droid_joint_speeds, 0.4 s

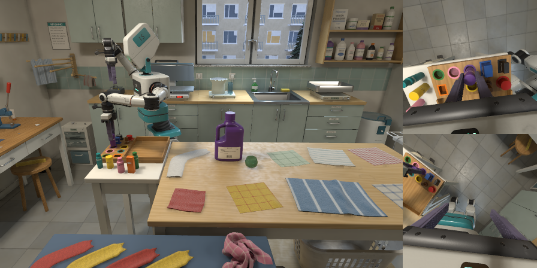R joints 150 27 -100 100 -35 99 -107, 293 -84 386, 0 0 -100, 0 -100 0, 128. L joints 93 63 -90 115 -88 91 22, 407 283 95, 0 0 -100, -51 -86 0, 32. Torso joints 373. Base. Camera 620 1790 681, -46 -81 -37, -87 49 0

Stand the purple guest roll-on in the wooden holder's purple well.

[0.00, 0.00, 0.00, 0.00, 0.00, 0.00, 0.00, 0.00, -0.02, 0.00, -0.01, 0.00, -0.02, -0.02, 0.00, 0.78, 0.000, 0.000, 0.000, 0.000]
